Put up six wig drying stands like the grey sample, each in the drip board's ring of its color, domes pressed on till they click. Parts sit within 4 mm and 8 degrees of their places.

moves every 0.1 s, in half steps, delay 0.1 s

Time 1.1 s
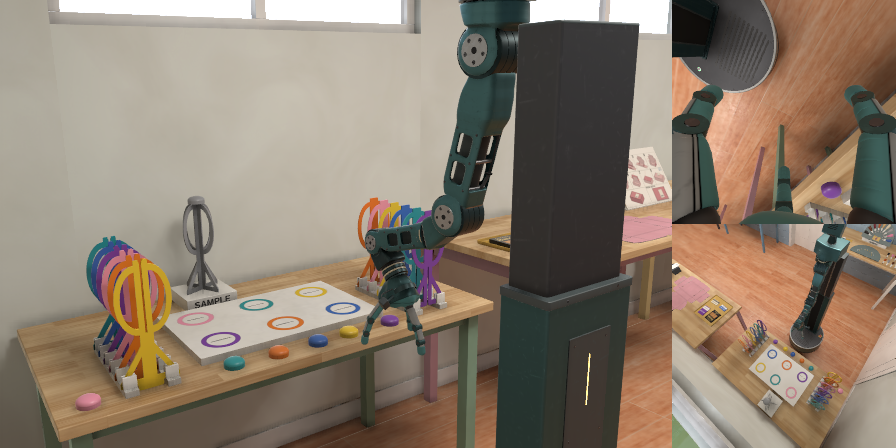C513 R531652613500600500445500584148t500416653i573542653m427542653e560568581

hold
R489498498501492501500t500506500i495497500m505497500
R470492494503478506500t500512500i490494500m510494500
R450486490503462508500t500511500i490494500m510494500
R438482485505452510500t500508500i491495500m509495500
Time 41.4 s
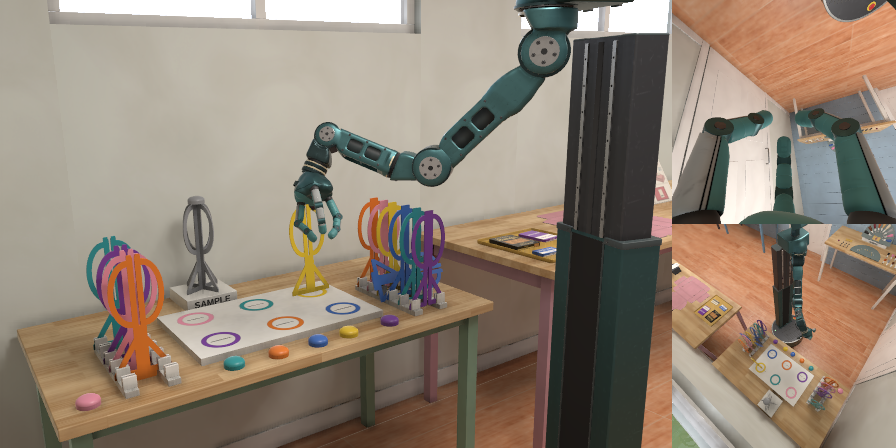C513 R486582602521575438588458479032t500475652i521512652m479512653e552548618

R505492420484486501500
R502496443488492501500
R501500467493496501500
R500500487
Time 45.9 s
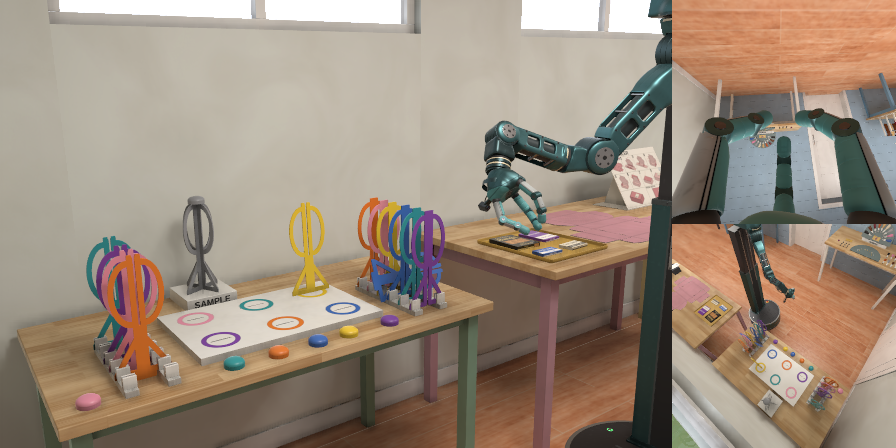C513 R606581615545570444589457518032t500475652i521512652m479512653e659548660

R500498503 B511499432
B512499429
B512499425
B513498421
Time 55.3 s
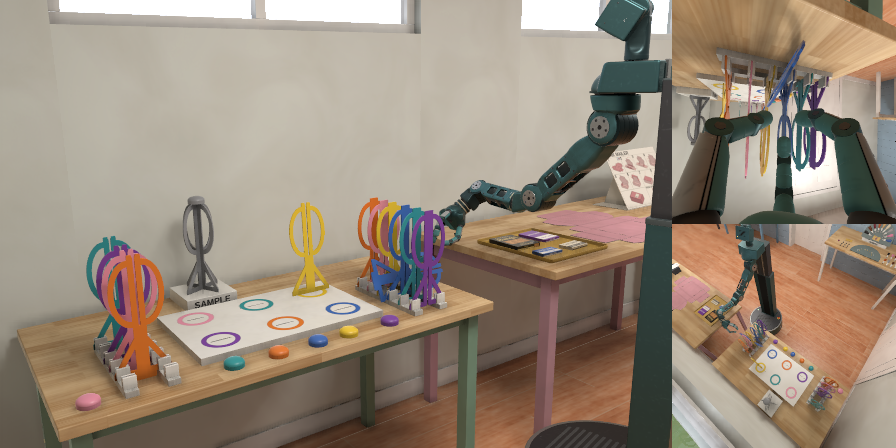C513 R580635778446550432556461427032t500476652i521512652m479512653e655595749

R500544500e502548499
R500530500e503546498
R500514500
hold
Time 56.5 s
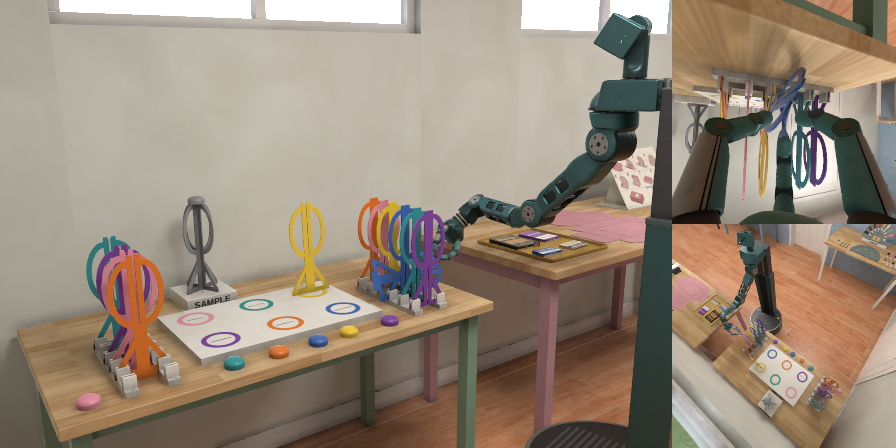C513 R577645775445550432556462427032t500475652i521512652m479512653e654606746

R489510488
R494506492
R497504495
hold
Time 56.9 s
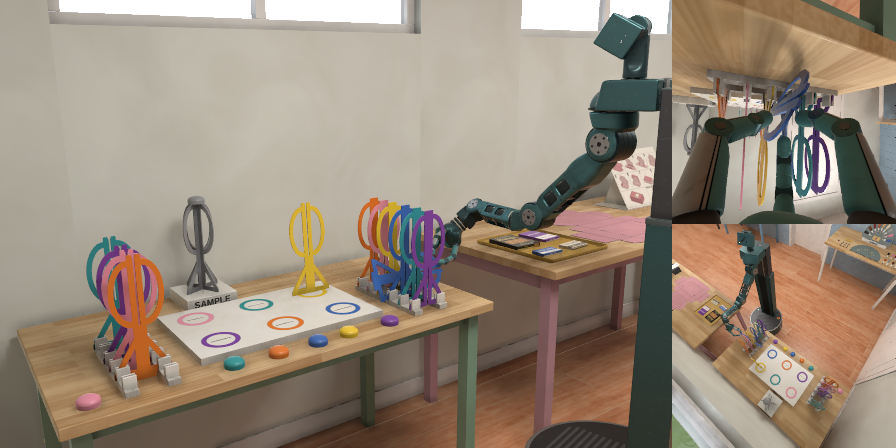C513 R575647773445550433556462426032t500476652i521512652m479512653e654606744

hold
hold
Rt500505500i496498500m505497500
hold
Rt500505500i496498500m505497500
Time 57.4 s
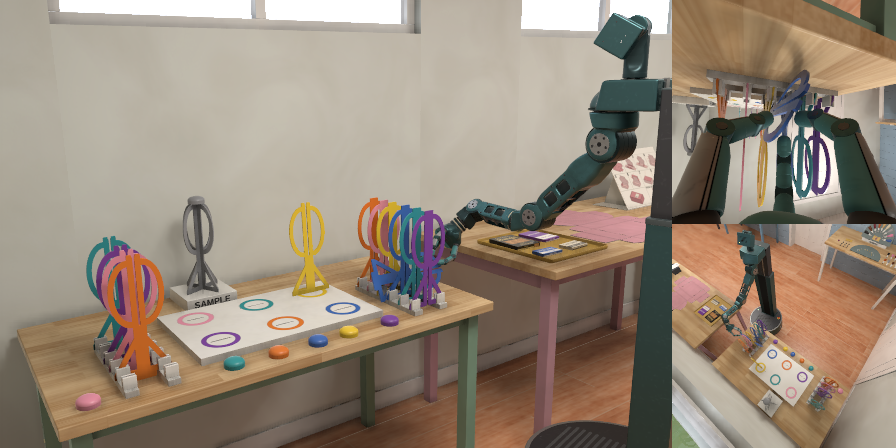C513 R575648773445550433556462426025t500479652i518511652m482510653e654606744

Rt500505500i496498500m505497499
Rt500505500i496498500m505497500
Rt500505500i496498500m505497500
Rt500505500i496497500m504497500
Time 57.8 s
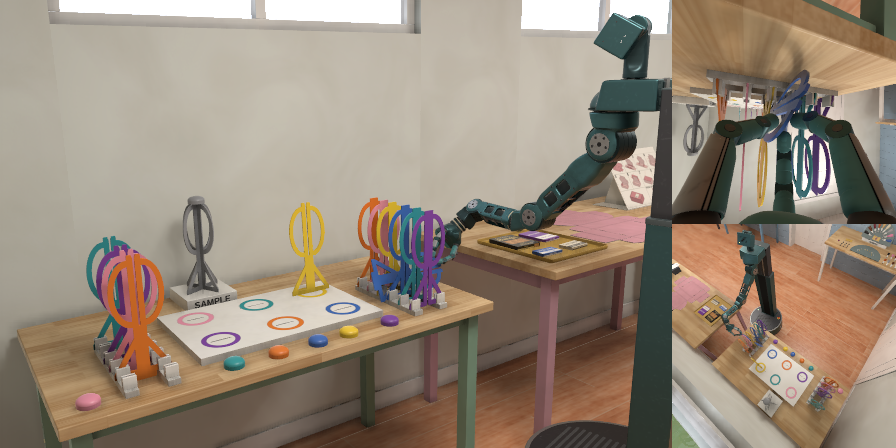C513 R575648773445550433556462426014t500485652i514508652m488507653e654606744

Rt500505500i496497500m505497500
Rt500505500i495497500m505497500
Rt500499500i495497500m501500500
Rt500499499i495497499
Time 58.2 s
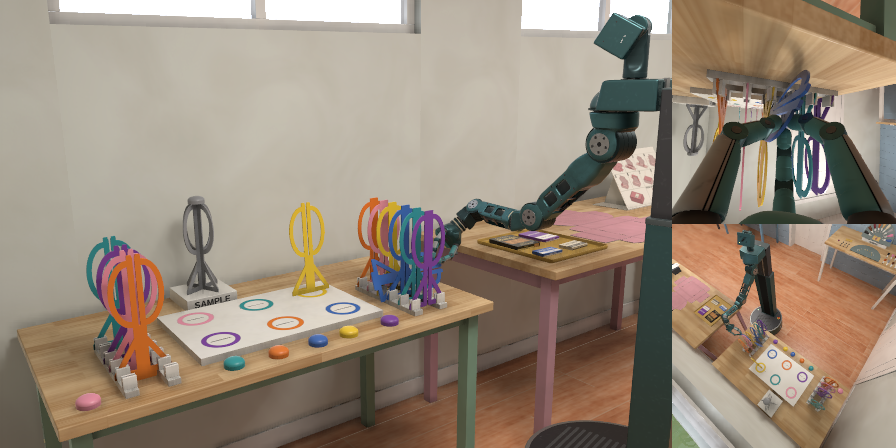C513 R575647773445550433556462426007t500488654i510506653m490506654e654606744

R499500498i494496499m500500498
Rt500509497i492496496m510494495
Rt500519490i481489486m522487485
Rt500528483i472484474m530482475
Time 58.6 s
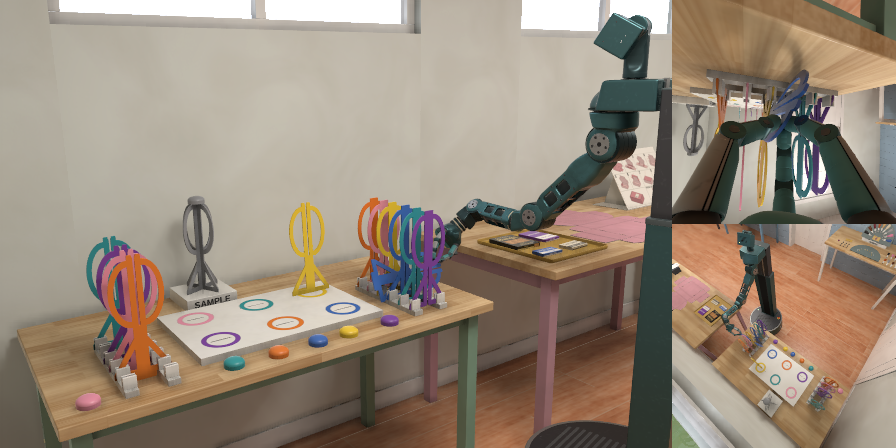C513 R575647773445550433556462426001t500488653i506504652m494504652e654606744

Rt500529481i470482472m530482473
Ri471483473m529483474
hold
Rt500527482
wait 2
R504492495505502504500
R508482490512504506500i472482474m529482475
R513474481521504512500i471483473m530483473
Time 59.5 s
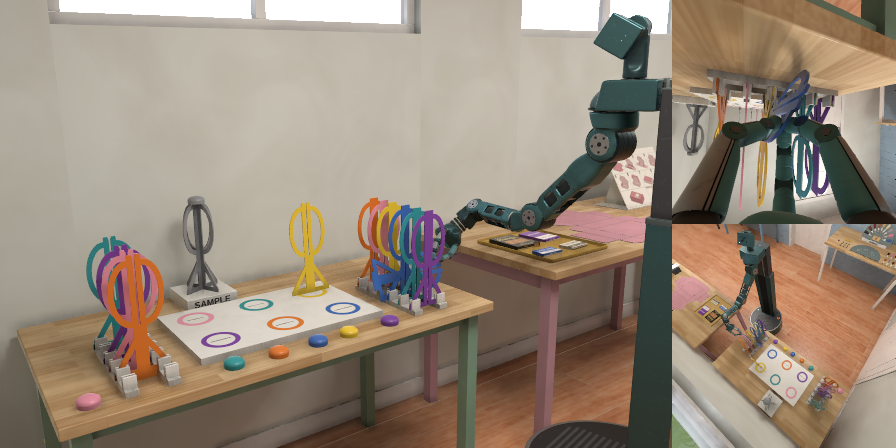C513 R575647772444550434556464425000t500489652i506503652m495503651e656610741

R518466473528506515500
R521462468533506519500
R520458466533508519500
R518456470529506517500
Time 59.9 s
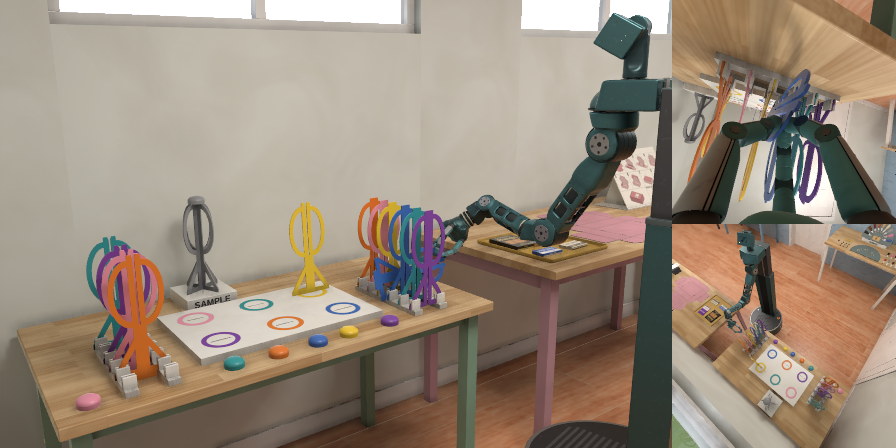C513 R579640767436556448555487417000t500489652i505503652m495503651e664620728

R514454475522504514500
R508456487511502509500
R502462496
R498476501
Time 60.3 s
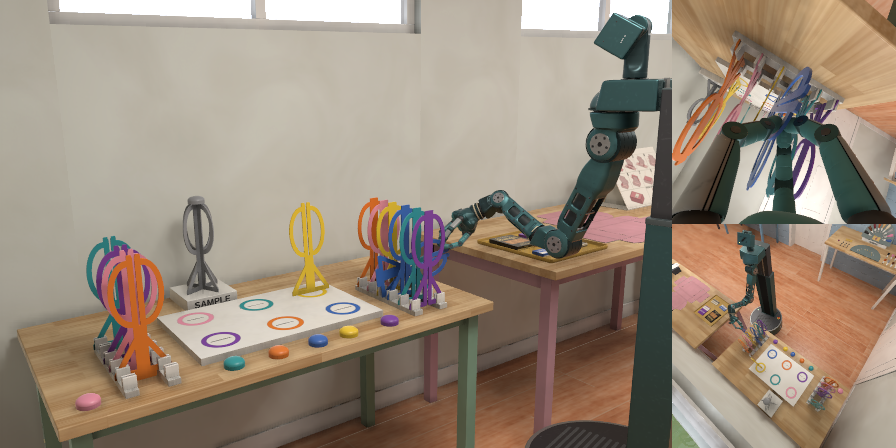C513 R581631763430557458552502415000t500489652i505503651m495503651e667623723

hold
hold
R502500499
hold
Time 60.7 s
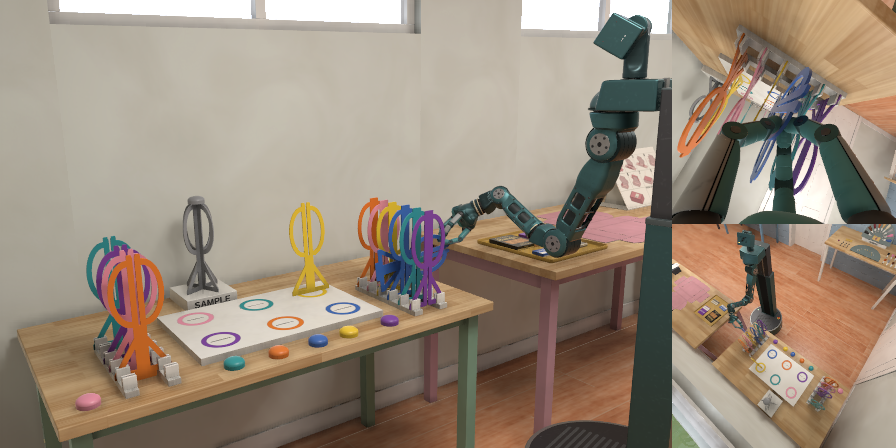C513 R581629763430557458553502415000t500489652i505503651m495503651e667623724

R500494500e500494500
R500486500e500484500
R500474500e500474500
R500466500e500466500
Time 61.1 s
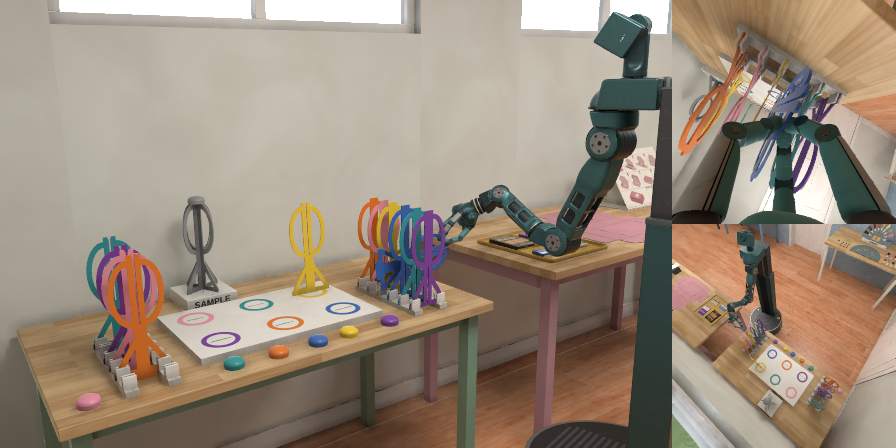C513 R581627763430557458553502415000t500489652i505503651m495503651e667620724

R500456500e498460501
R500448500e498456504
R500450500e500456503
R500452500e498456501
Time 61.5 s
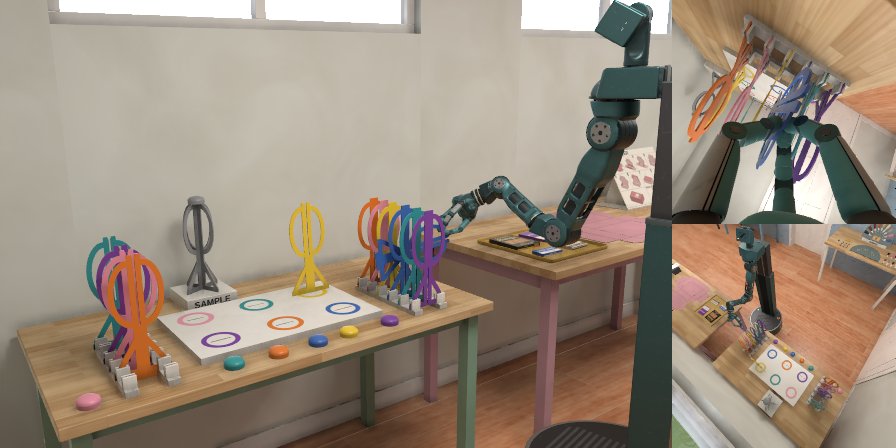C513 R581617763430557458553502415000t500489652i505503651m495503651e666611724

R500456500e500456500
R500454500e500456500
R500456500e500456500
R500458500e500456500
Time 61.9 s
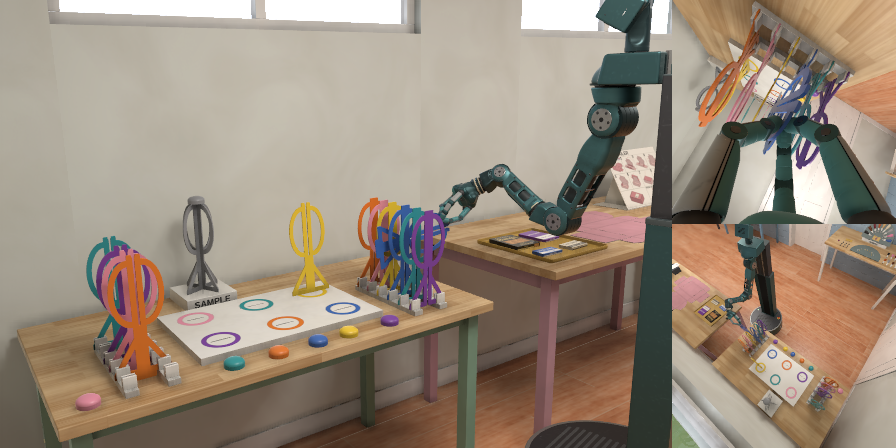C513 R581608763430557458553502415000t500489652i505503651m495503651e666602724

R500456500e500456500
R500458500e500456500
R500456500e500456500
R502454499e500456500
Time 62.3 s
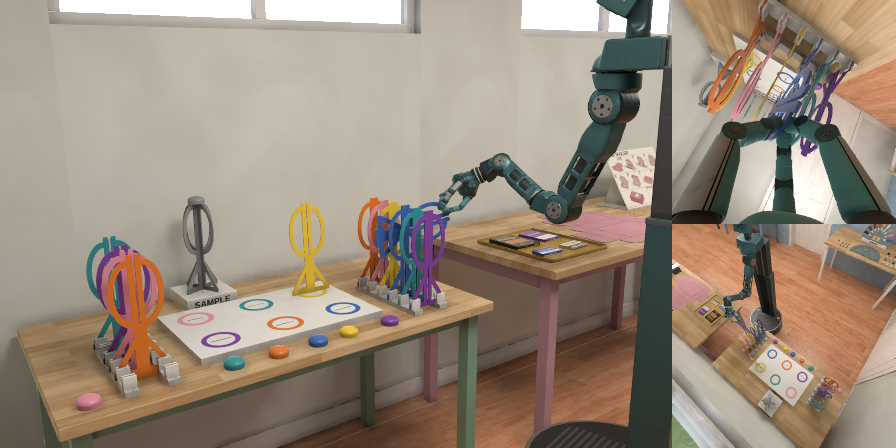C513 R581599763430557458553502415000t500489652i505503651m495503651e666593724

R502456499e500456500
R500458500e500456500
R500458500e500456500
R500456500e500456500
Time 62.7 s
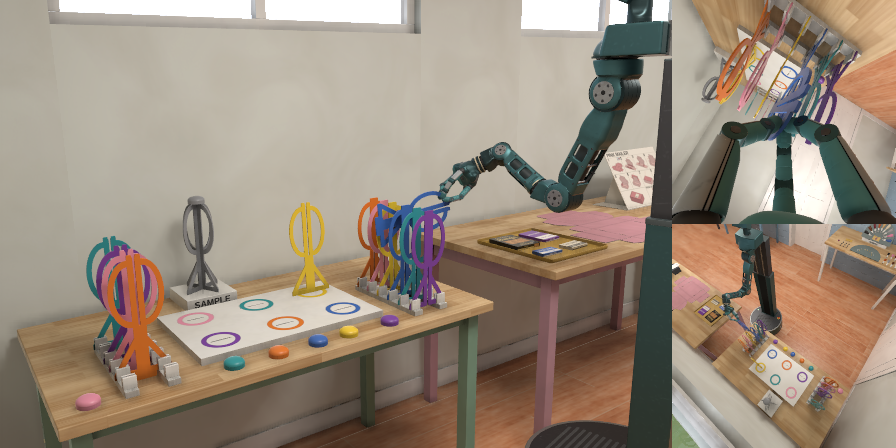C513 R581590763430557458553502415000t500489652i505503651m495503651e666584724

R500454500e500456500
R500454500e500456500
R500456500e500456500
R500458500e500456500
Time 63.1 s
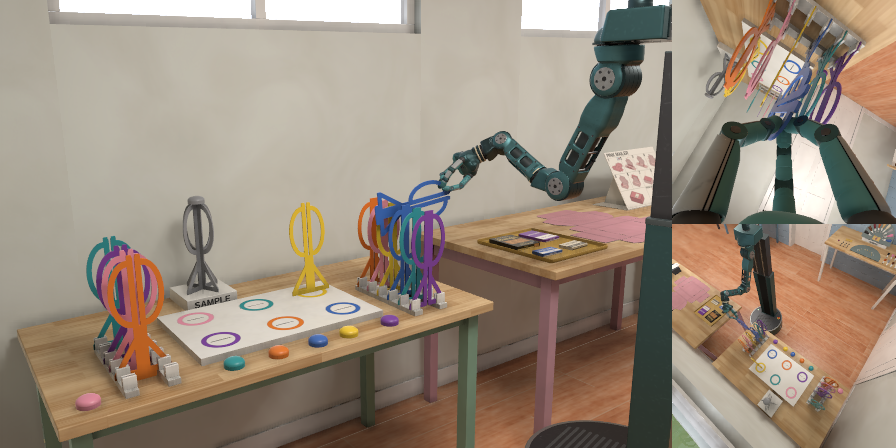C513 R581581763430557458553502415000t500489652i505503651m495503651e666575724

R500456500e500456500
R500458500e502456499
R500466500e502458496
R502478499e502468496
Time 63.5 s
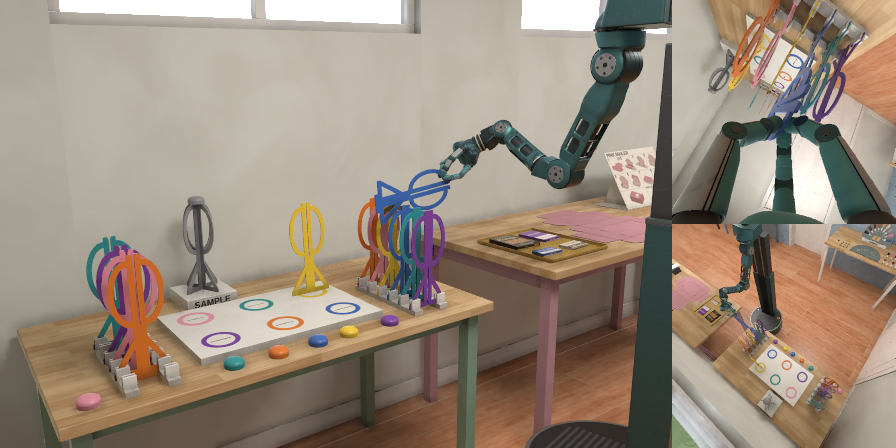C513 R581572763430557458553502415000t500489652i505503651m495503651e666566724

R502488499
hold
hold
hold
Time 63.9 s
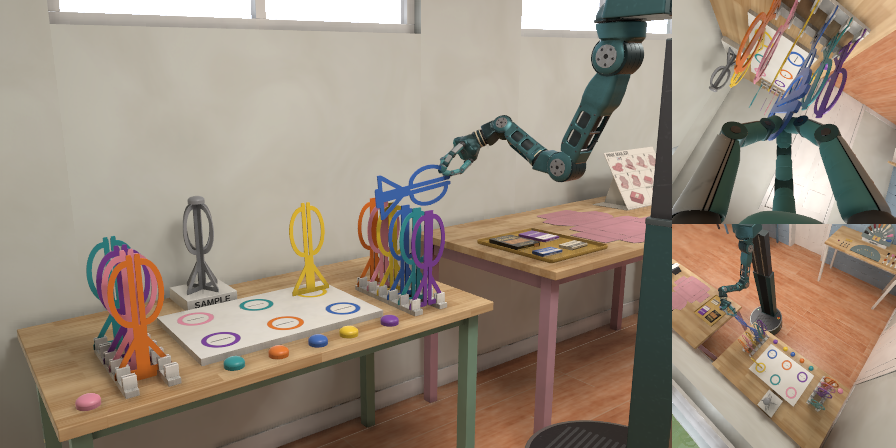C513 R581570763430557458553502415000t500489652i505503651m495503651e667564724

hold
R500494500
R500476500
R500454500
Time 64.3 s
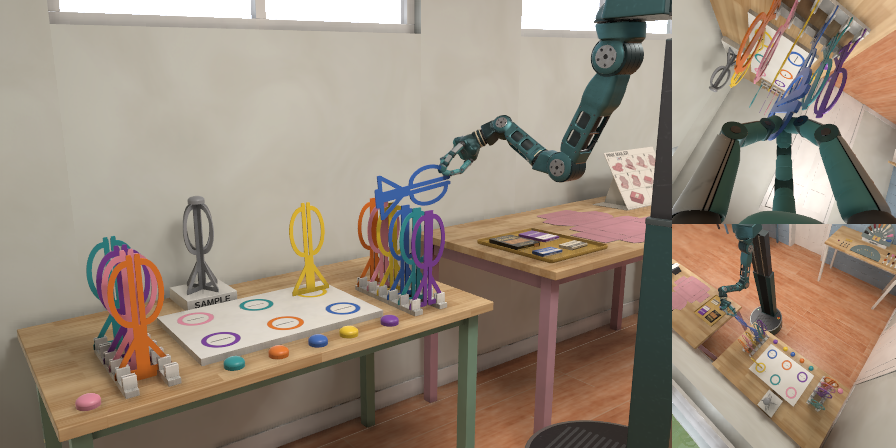C513 R581570763430557458553502415000t500489652i505503651m495503651e666564724

R500426500
R501408504502500499500
R505408521509502491500
R510416539516506484500
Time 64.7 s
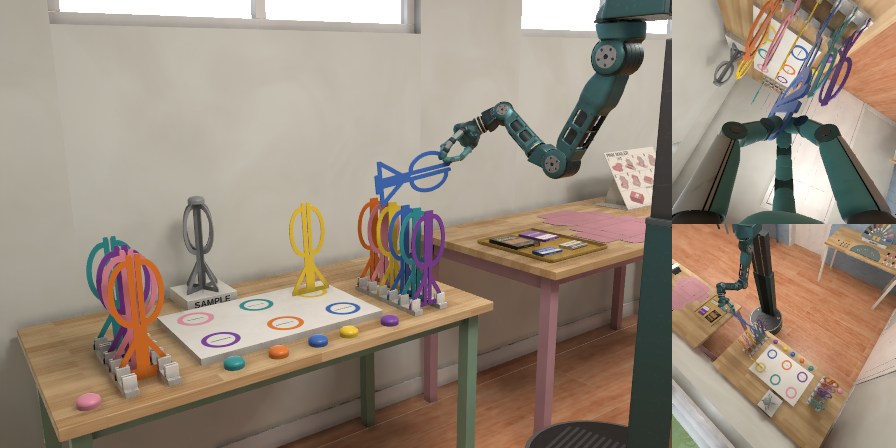C513 R581554764430558459552503415000t500489652i505503651m495503651e661559731

R516428555522510475500
R521438558525514470500
R526452558525516466500
R528464554524518464500
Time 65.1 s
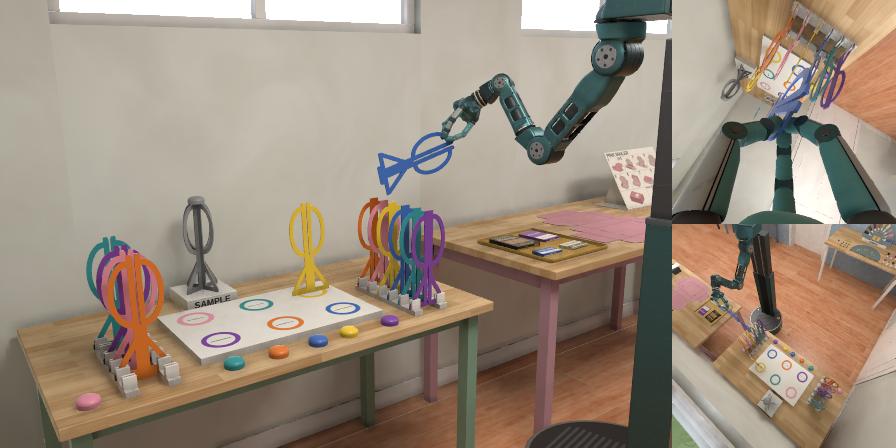C513 R585541776440576475546507412000t500489652i505503651m495503651e652548742

R528482544520518459500
R527500535519518455500
R527516525517518451500
R529528517514516451500
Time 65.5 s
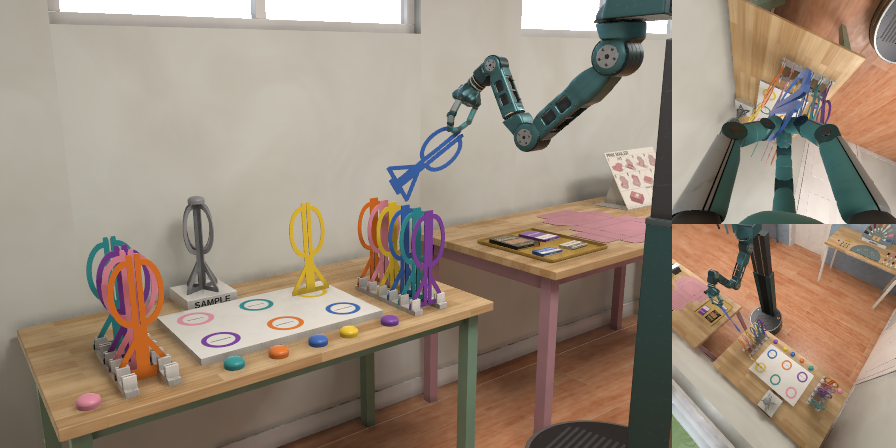C513 R592539785463593493537508407000t500489652i505503651m495503651e643541744

R530538508512514450500
R533542506512512450500
R537542508512512450500
R541544513511514453500
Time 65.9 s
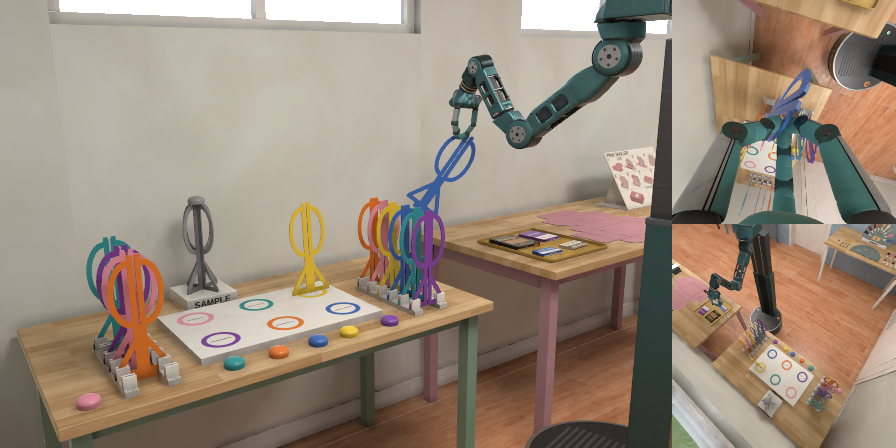C513 R600547787497600504529504405000t500489652i505503651m495503651e638540739

R545546522512518458500
R552548532511520460500
R561550542509520464500
R568550545507520468500
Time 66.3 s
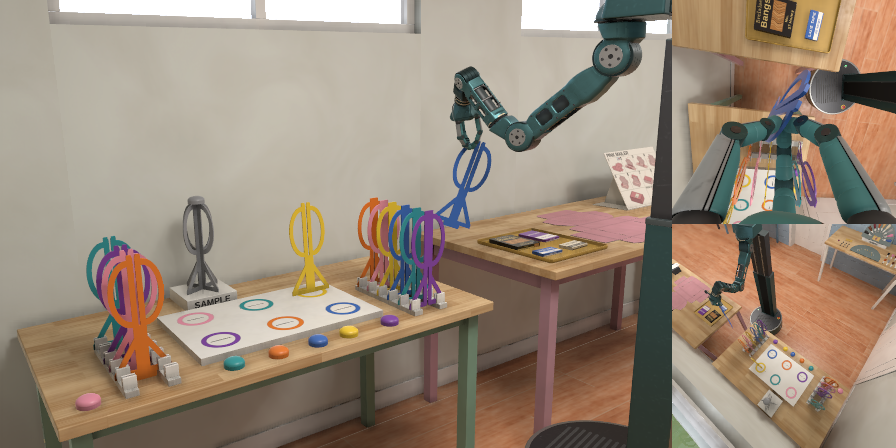C513 R610556793527596509518504402000t500489652i505503651m495503651e638543737

R569546539506516474500
R564540528504512478500
R550530519503508483500
R534518513503506490500
